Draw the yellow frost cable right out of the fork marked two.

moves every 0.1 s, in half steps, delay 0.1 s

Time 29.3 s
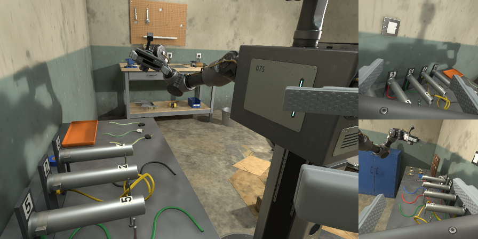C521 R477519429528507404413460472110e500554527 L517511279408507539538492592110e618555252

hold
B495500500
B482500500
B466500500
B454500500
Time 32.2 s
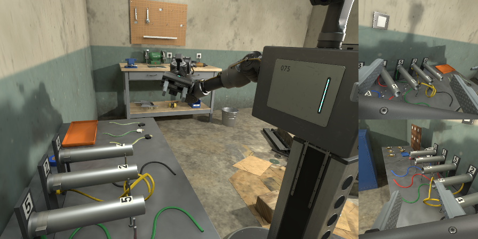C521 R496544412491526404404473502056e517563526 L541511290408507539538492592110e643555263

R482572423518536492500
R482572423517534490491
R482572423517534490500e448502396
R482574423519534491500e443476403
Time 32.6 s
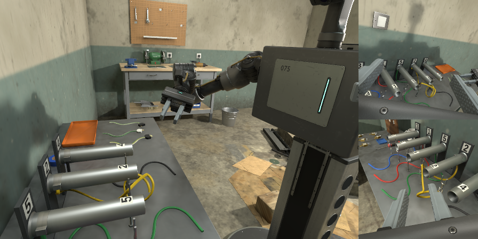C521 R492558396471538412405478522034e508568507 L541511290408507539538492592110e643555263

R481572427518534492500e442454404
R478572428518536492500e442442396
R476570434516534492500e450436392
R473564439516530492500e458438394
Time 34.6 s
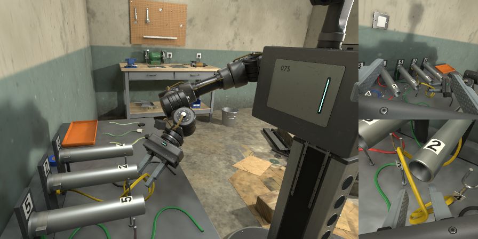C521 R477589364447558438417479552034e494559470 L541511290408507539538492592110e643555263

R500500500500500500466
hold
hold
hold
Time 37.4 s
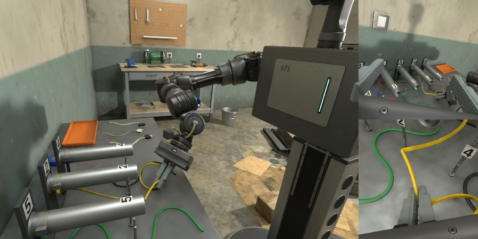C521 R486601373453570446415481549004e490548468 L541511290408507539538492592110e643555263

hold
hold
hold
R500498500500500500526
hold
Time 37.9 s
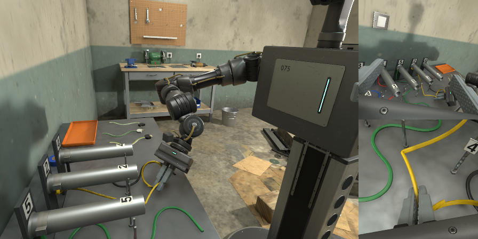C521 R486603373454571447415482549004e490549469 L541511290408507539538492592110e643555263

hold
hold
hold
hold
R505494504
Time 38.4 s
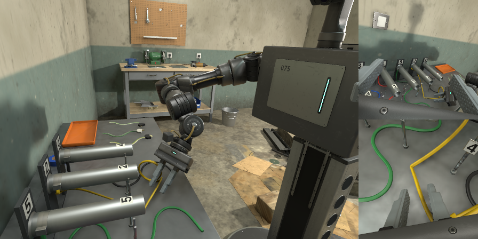C521 R486603373454571447415482549030e490549468 L541511290408507539538492592110e643555263

R512480514
R518460520500500500503
R522440524500500500503e485438485
R522426524500500500517e479402478
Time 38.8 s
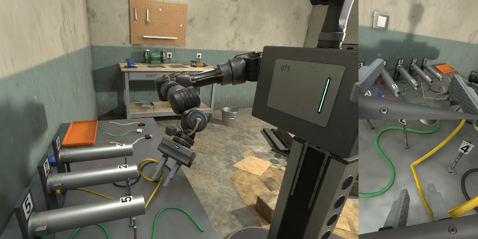C521 R489597376454571446415482549033e489546468 L541511290408507539538492592110e643555263

R519418523e480372476
R514418519502500501528e490358476
R510416513e500356480
R507420509503500499511e509368484
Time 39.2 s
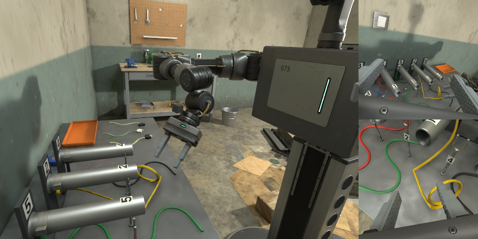C521 R492581380454570446415481549061e486523464 L541511290408507539538492592110e643555263

R504430506e515388491
R503450503e513420499
R501474503e508458501
hold
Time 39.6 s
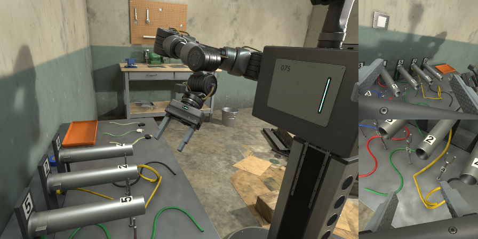C521 R493569381454571446415481549070e488501463 L541511290408507539538492592110e643555263

hold
hold
hold
hold
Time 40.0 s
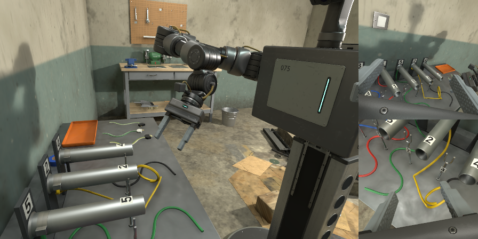C521 R493568382454571447415482549070e488499463 L541511290408507539538492592110e643555263

hold
hold
hold
hold
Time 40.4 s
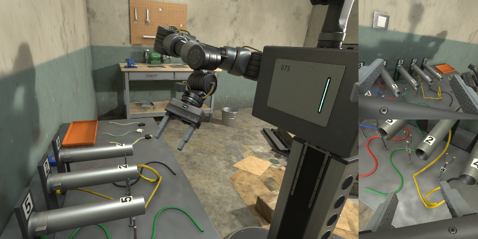C521 R493568382454571447415482549070e488499463 L541511290408507539538492592110e643555263

hold
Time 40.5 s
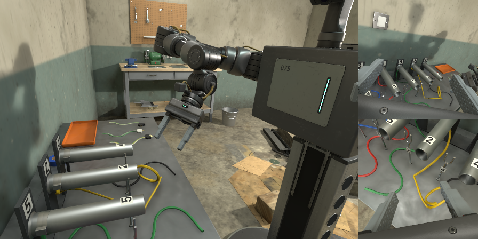C521 R493568382454571447415482549070e488499463 L541511290408507539538492592110e643555263

R500500500
done
